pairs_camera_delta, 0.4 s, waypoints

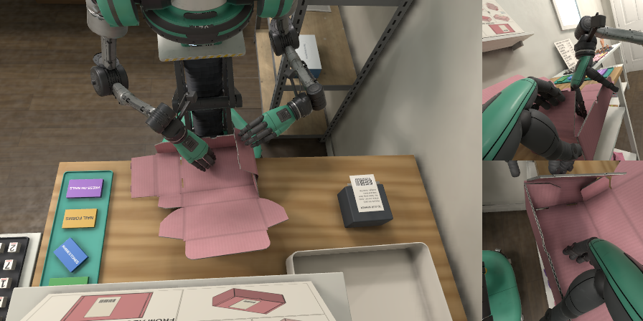R -137 -39 987, -11 8 99, 78 63 3, 96, tips 16 -13 123, 21 106 124, 4 106 125, -12 106 121, -28 105 102. L 29 -89 943, -67 42 61, 53 -30 79, 72, tips 15 -3 125, 21 -90 126, 4 -90 125, -12 -91 122, -28 -93 108. Base. Camera 1696, 5 -43 -90

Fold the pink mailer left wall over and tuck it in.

R: position x=+8 y=+0 z=+5 rotation rx=+0.8 ry=-0.4 rz=+0.0 thumb thumb_x=-2 thumb_y=+3 thumb_z=+1 index index_x=+0 index_y=+0 index_z=+0 middle middle_x=+0 middle_y=+1 middle_z=+0 ring ring_x=-2 ring_y=+2 ring_z=+0 little little_x=+0 little_y=+0 little_z=+0 | L: position x=+9 y=-1 z=+1 rotation rx=+0.1 ry=+0.2 rz=+0.0 grip=-1 thumb thumb_x=+0 thumb_y=+0 thumb_z=+0 index index_x=+0 index_y=+2 index_z=+0 middle middle_x=+0 middle_y=+0 middle_z=+0 ring ring_x=+0 ring_y=+0 ring_z=+0 | base forward=+0 left=-7 turn_left=+0.0
